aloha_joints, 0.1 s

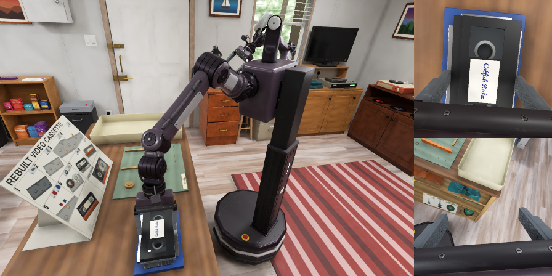R joints 130 68 -65 146 -65 33 -63, 324 -47 388, 40 59 -71, 92 -28 29, 110. L joints 25 123 -101 77 -30 26 28, -28 797 48, -23 18 -96, 60 80 0, 98. Torso joints 728. Base. Camera -420 1036 642, 56 -66 -50, -75 -66 4
[0.432, 2.139, -1.763, 1.345, -0.519, 0.458, 0.483, 0.89, 2.260, 1.188, -1.129, 2.549, -1.130, 0.568, -1.095, 1.00, 0.728, 0.000, 0.000, 0.000]

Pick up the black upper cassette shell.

[0.436, 2.131, -1.770, 1.342, -0.515, 0.454, 0.486, 0.81, 2.260, 1.189, -1.129, 2.550, -1.129, 0.568, -1.095, 1.00, 0.728, 0.000, 0.000, 0.000]
